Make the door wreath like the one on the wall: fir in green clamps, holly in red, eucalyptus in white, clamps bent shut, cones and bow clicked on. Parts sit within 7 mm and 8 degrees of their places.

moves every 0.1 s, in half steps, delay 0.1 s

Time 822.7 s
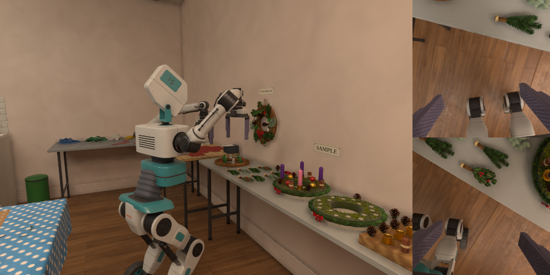C508 R545553638500600500571500429128e525497566 L495572709500600500571500429128e426517736

hold
R500494500 L500494500
R500482500e500482500 L500482500e500482500
R500466500e500464500 L500466500e500464500
R500452500e500456500 L500452500e500454500
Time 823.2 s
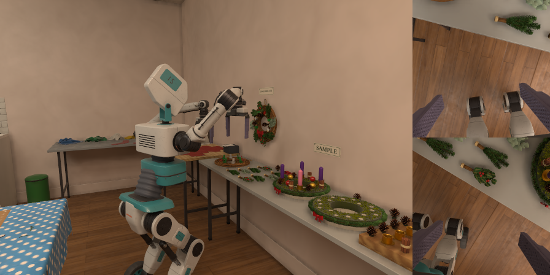C508 R545550638500600500571500429128e525495566 L495569709500600500571500429128e426516736

R500448500e499456502 L500450500e501454498
R500452500e499456502 L500452500e501456498
R500458500e500458500 L500458500e500458500
R500462500e500458500 L500462500e500460500
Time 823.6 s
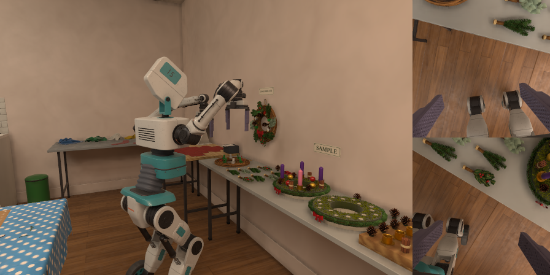C508 R545540638500600500571500429128e525486566 L495558709500600500571500429128e426506735

R500472500e501462498 L500472500e501464503
R500486500e504476498 L500486500e499478502
hold
hold
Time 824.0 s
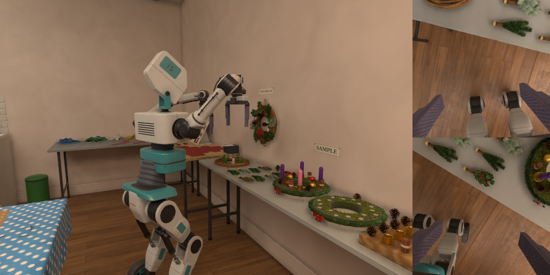C508 R545535638500600500571500429128e525478566 L495553709500600500571500429128e426498736

hold
hold
hold
B501500504
B502500512
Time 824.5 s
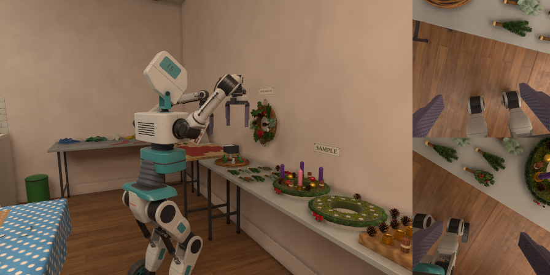C508 R545535638500600500571500429128e526478566 L495553709500600500571500429128e426499736

B503500523
R499500502 L499500502 B504500532
R499500502 B506500541
L499500502 B507500549
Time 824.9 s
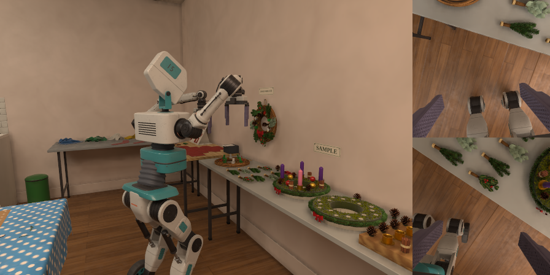C508 R545535646500600500575500434128e530478573 L490553714500600500575500434128e420498736

R500500503 B508501556
L499500502 B509501563
B509501569
L499500501 B510500573
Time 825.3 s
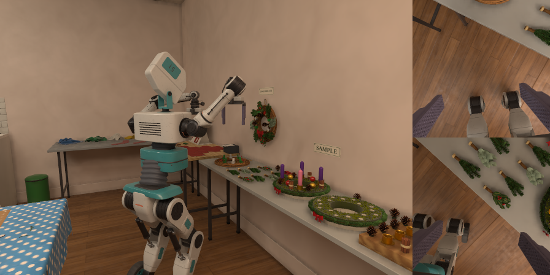C508 R541535669500600500585500447128e539478594 L476553727500600500585500447128e403499737

B511500576
R498500501 B511501579
B511501580
B511501580
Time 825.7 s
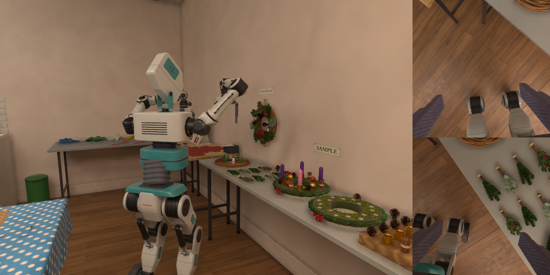C508 R533535694500600500594500465128e546478625 L457553738500600500594500465128e380499732

B511501579
B511501577
B510501573
B509501568
